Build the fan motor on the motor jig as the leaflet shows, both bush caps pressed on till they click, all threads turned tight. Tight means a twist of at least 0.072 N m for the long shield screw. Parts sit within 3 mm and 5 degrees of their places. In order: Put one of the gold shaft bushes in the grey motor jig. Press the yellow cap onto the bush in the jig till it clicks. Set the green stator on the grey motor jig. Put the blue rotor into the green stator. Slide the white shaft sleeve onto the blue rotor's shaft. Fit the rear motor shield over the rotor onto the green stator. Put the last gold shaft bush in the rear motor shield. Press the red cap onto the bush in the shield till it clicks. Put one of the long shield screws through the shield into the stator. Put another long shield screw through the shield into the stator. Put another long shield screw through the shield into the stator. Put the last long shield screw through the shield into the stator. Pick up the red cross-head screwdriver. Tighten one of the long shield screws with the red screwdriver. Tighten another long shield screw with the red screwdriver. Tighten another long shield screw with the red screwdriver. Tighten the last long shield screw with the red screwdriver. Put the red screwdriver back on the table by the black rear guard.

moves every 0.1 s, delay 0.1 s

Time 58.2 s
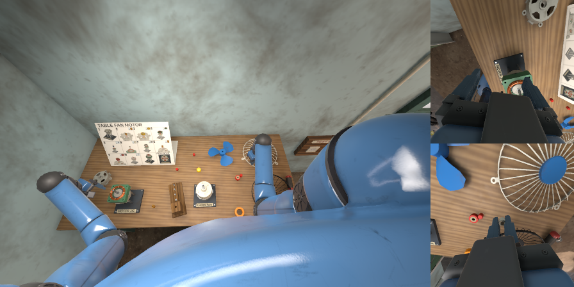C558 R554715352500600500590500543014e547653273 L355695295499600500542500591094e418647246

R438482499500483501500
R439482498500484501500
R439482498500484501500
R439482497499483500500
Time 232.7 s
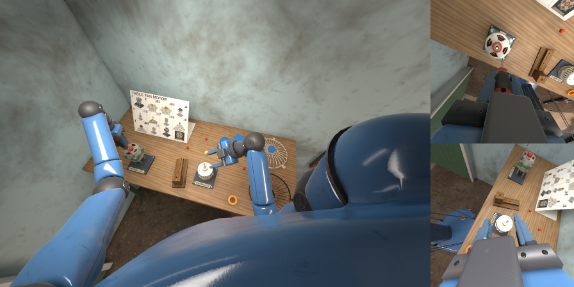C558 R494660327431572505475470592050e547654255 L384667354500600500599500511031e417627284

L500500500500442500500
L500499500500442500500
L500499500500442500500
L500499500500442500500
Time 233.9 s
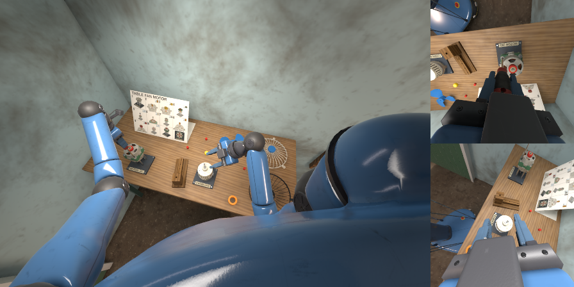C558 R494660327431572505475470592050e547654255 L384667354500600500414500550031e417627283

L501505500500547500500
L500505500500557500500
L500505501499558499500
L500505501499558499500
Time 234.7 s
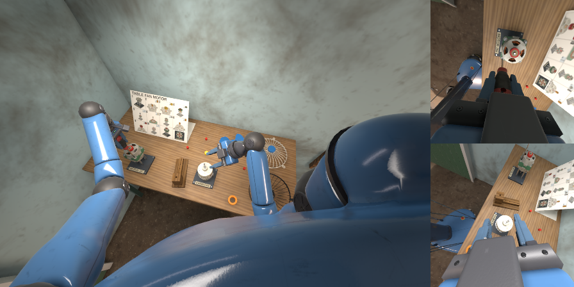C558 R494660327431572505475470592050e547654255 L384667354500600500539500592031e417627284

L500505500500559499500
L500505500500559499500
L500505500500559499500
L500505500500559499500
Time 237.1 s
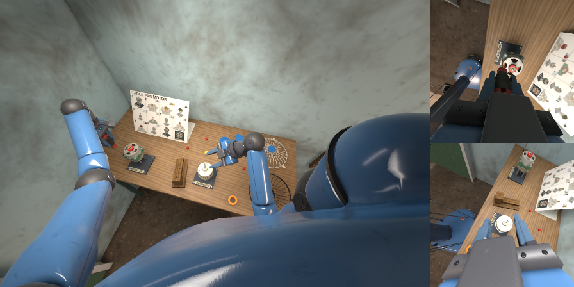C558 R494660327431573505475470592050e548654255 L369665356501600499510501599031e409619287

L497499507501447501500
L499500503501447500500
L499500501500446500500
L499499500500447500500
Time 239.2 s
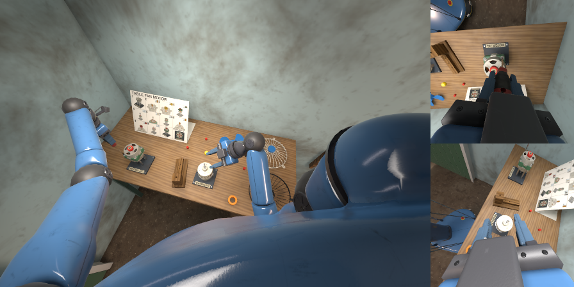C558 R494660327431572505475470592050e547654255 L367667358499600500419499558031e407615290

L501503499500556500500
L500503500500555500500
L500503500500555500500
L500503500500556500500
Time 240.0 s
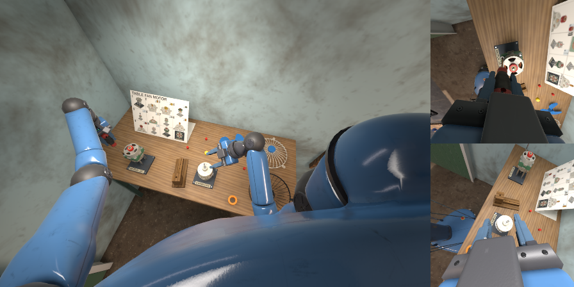C558 R494660327431572505475470592050e547654255 L367667358500600500568500573031e407615290

L500503500500555500500
L500503500500556500500
L500503500500556500500
L500503500500555500500
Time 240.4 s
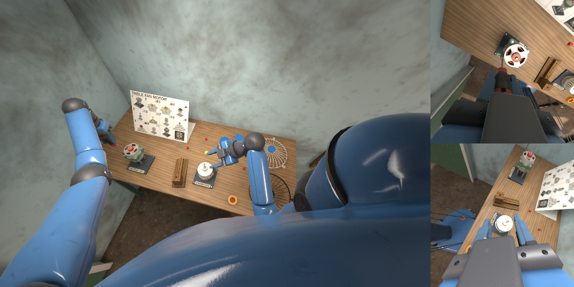C558 R494660327431572505475470592050e547654255 L367667358500600500600500498031e407615290

L500503500500556500500
L500503500500556500500
L500503500500556500500
L500503500500555500500
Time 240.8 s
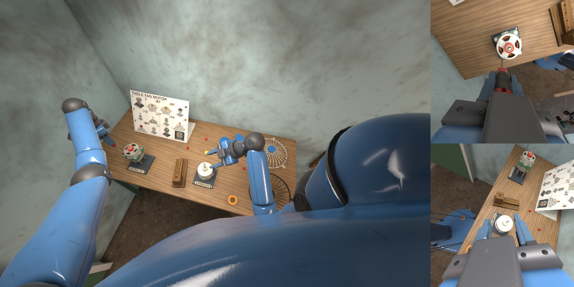C558 R494660327431572505475470592050e547654255 L367667358500600500572500431031e407615290

L500503500500555500500
L500503500500556500500
L500503500500556500500
L500503500500552500500
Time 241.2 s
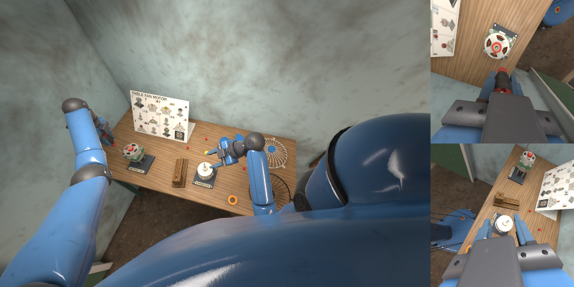C558 R494660327431572505475470592050e547654255 L367667358500600500486500401031e407615290

L500503500500532499500
hold
L500503500500502500500
hold
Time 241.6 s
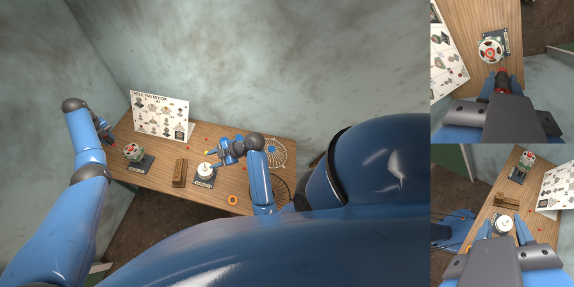C558 R494660327431572505475470592050e547654255 L367667358500600500441500420031e407615290

hold
L500500499500498500500
L500497499500492500500
L500496499500473500500
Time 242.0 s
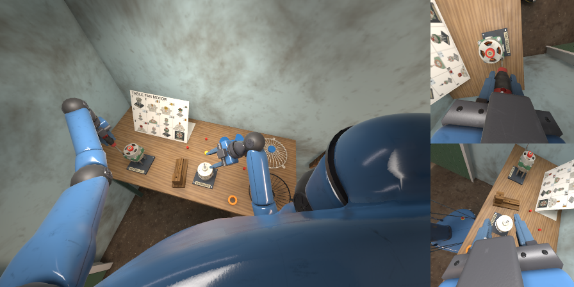C558 R494660327431572505475470592050e547654255 L367667358500600500441500419031e407615289

L500497499500453500500
L501499499500444500500
L501499500500442500500
L501499500500443500500
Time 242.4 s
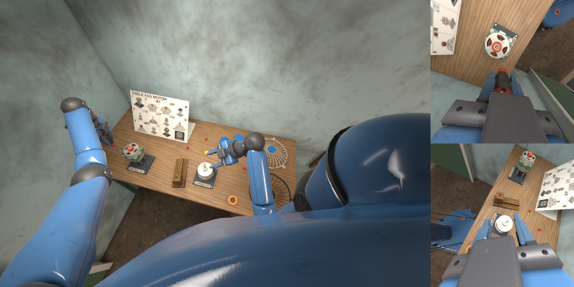C558 R494660327431572505475470592050e548654255 L367666358500600500499500400031e407615289

L500499500500443500500
L500500500500442500500
L500500500500442500500
L501499500500442500500
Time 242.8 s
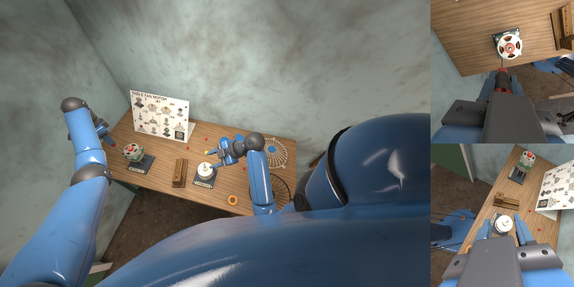C558 R494660327431572505475470592050e548654254 L367666358500600500584500445031e407615289

L501499500500442500500
L500499500500443500500
L500499500500443500500
L500499500501442500500
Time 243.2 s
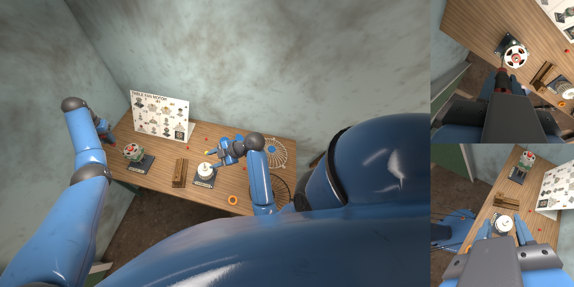C558 R494660327431572505475470592050e547654255 L367666358500600499595500530031e407615290

L500500500501442500500
L500500499500442500500
L500499499500442500500
L500499500500442500500
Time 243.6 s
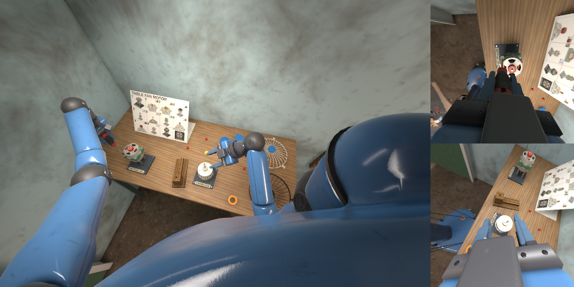C558 R494660327431572505475470592050e547654255 L367666358500600500547500588031e407615289

L500500500500442500500
L500500500500442500500
L500499500500443500500
L500499500500442500500
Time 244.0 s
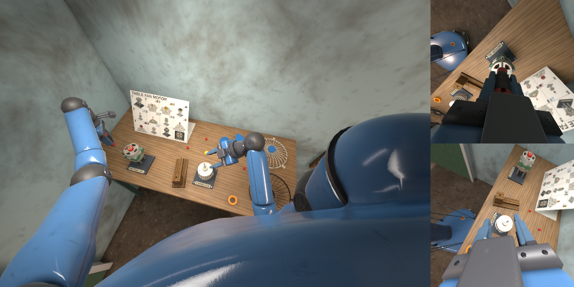C558 R494660327431572505475470592050e547654255 L367666358500600500450500587031e407615289

L500500500500446500500
L500502500500467500500
L500505500500494500500
L501504499500523500500
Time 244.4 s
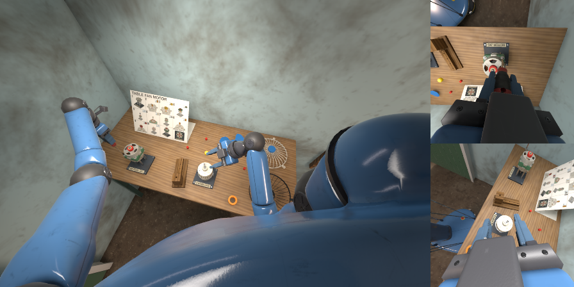C558 R494660327431572505475470592050e547654255 L367666358500600500409500542031e407615290

L501504499500547500500
L500503499500557500500
L500503500500559500500
L500503500499559500500
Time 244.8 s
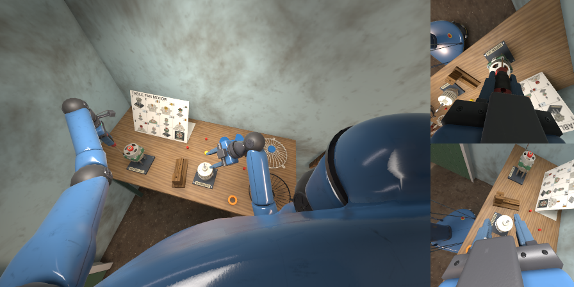C558 R494660327431572505475470592050e547654255 L367667358500600500447500585031e407615289

L500503500499559500500
L500503499500559500500
L500503499500560500500
L500503499500560500500
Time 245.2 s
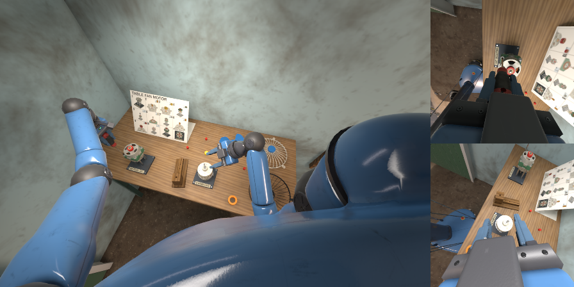C558 R494660327431572505475470592050e547654255 L367667358500600500533500594031e407615289

L500503499500559500500
L500503500500559500500
L500503500499559500500
L500503500499559500500
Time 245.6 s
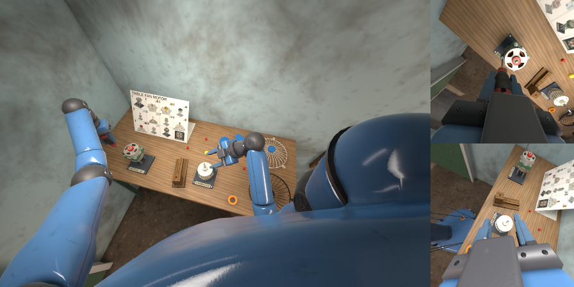C558 R494660327431572505475470592050e547654255 L367667358500600500598500522031e407616289

L500503499500559500500
L500503499500559500500
L500503499500559500500
L500504500500560500500
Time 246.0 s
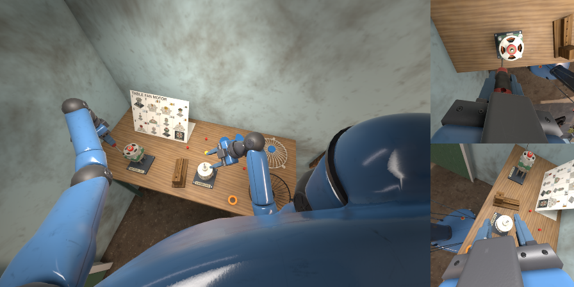C558 R494660327431572505475470592050e547654255 L367667358500600500578500438031e407615289

L500504500499560500500
L500504500499559500500
L500504500500559500500
L500504499500559500500
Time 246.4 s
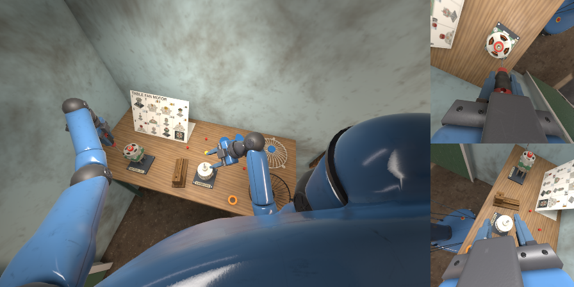C558 R494660327431572505475470592050e547654255 L367667358500600500500500400031e407615290

L500504499500556500500
L500504500500535499500
hold
hold
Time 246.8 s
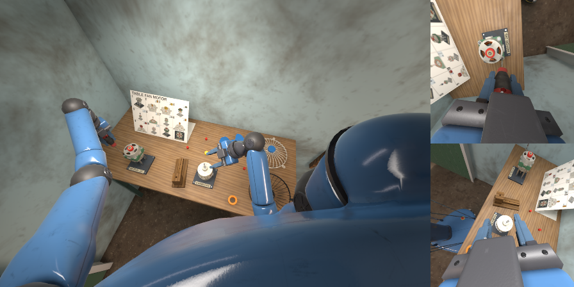C558 R494660327431572505475470592050e547654255 L367667358500600500441500419031e407615290

L500504500500501500500
hold
L500503499
L500500499500498500500
L500497500500492500500
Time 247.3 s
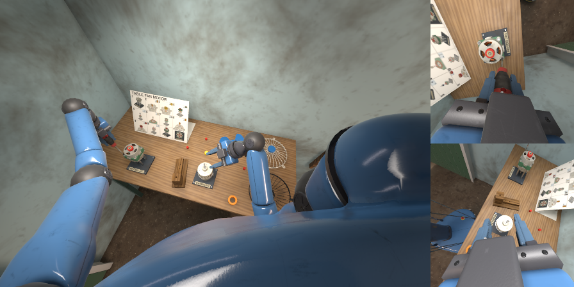C558 R494660327431572505475470592050e547654255 L367667358500600501441500420031e407615289

L500497500499473500500
L501497500500453500500
L501498499500444500500
L500499499500443500500
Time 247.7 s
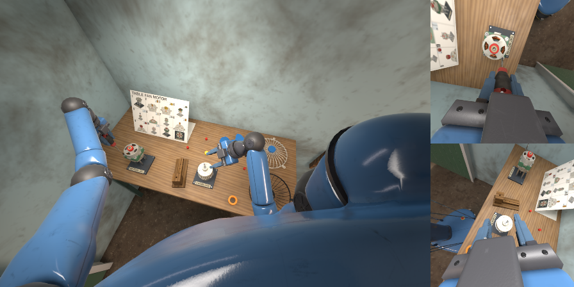C558 R494660327431573505475470592050e548654254 L367666358500600500477500403031e408615289

L500500499500443500500
L500500500500443500500
L500499500500442500500
L500499500500442500500
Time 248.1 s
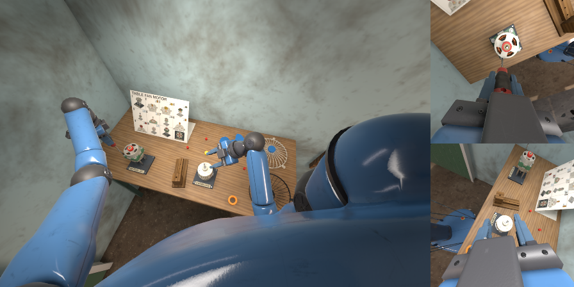C558 R494660327431572505475470592050e547654255 L367666358500600500569500428031e407615289

L501499500500442500500
L501499500500442500500
L500499500500443500500
L500500500500442500500
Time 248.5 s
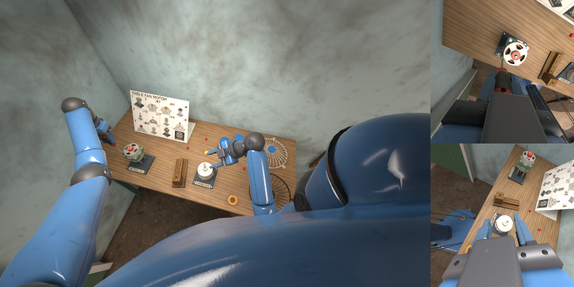C558 R494660327431572505475470592050e547654255 L367666358500600500600500508031e407615289

L500500500500442500500
L500499500500442500500
L500499500500442500500
L500499499500442500500
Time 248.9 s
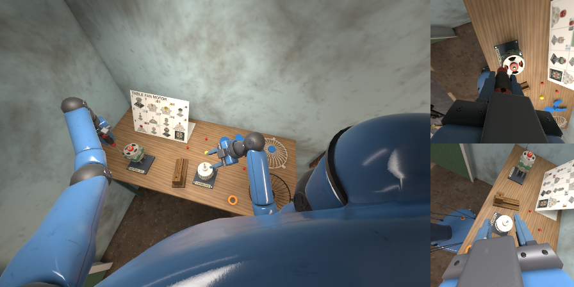C558 R494660327431572505475470592050e548654255 L367666358500600500556500583031e407615289

L500499499500442500500
L501499500500442501500
L500500500500442501500
L500500500501443500500
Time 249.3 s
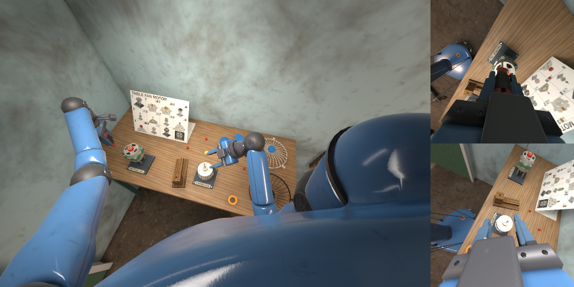C558 R494660327431572505475470592050e547654255 L367666358500600499471500596031e407615289

L500499500501443500500
L500500500500446500500
L500503499500467500500
L500505499500493500500
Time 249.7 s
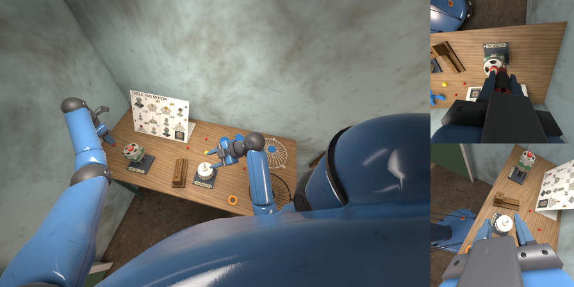C558 R494660327431572505475470592050e547654255 L367667358500600500411500545031e407615289

L500505500500523500500
L501505500500547500500
L500504500499557500500
L500504500499559500500
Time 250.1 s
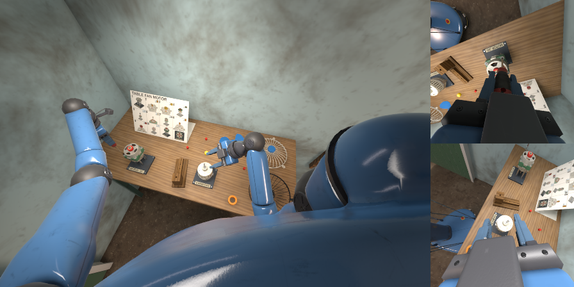C558 R494660328431572505475470592050e547654255 L367667358500600501430499571031e407615290

L500504499500560500500
L500504499500559500500
L500504500500559500500
L500504500499560500500
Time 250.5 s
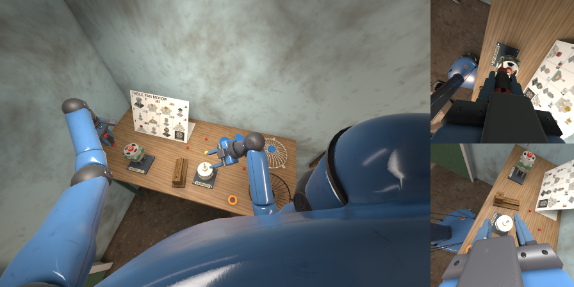C558 R494660327431572505475470592050e547654255 L367667358500600500511500599031e407615289

L500504500499559500500
L500504500500559500500
L500504499500559500500
L500504499500559500500
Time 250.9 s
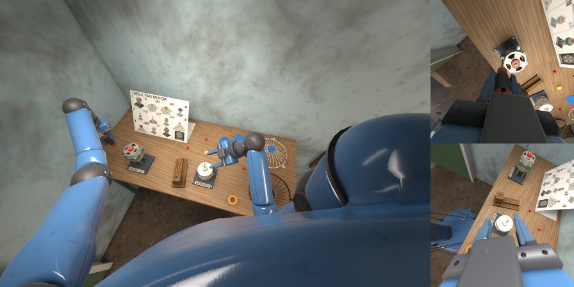C558 R494660327431572505475470592050e547654255 L367667358500600500590500543031e407615290

L500504500500560500500
L500504500500560500500
L500504500500559500500
L500504500500559500500
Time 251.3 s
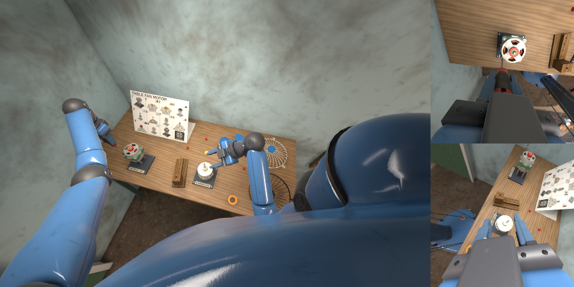C558 R494660327431572505475470592050e547654255 L367667358500600500594500467031e407615290

L500504500499559500500
L500504500500560500500
L500504500500560500500
L500504500500559500500
